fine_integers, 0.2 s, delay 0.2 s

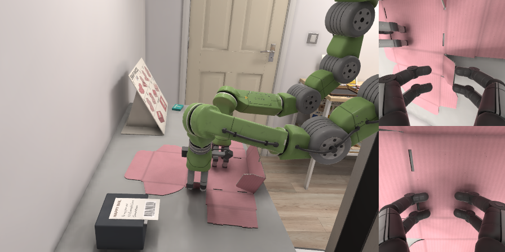R 476 -63 1, 1 0 -100, -1 100 0, 45, tips 18 -30 131, 18 30 131, -18 30 131, -18 -30 131. L 553 130 61, -1 -41 -91, 2 91 -41, 39, tips 18 30 129, 18 -26 130, -18 -25 130, -18 28 129. Base. Camera 563 852 543, 3 -92 -40, -100 -6 6
47561,-6261,68,-124,31330,71,4456,1821,-3043,13075,1842,3012,13052,-1842,2990,13063,-1842,-3036,13051,55256,13016,6116,-285,-30701,6570,3948,1844,2955,12909,1842,-2593,12959,-1842,-2524,12956,-1842,2836,12885,0,0,0

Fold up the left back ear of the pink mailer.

47225,-6375,-1434,-126,31389,30,5401,1923,-3007,13280,1842,3984,13551,-1842,3120,13157,-1842,-2964,13250,55270,9401,6393,-325,-30920,5218,4110,1842,2891,13045,1842,-2868,13052,-1842,-2794,13006,-1842,2852,13018,7,-3,0
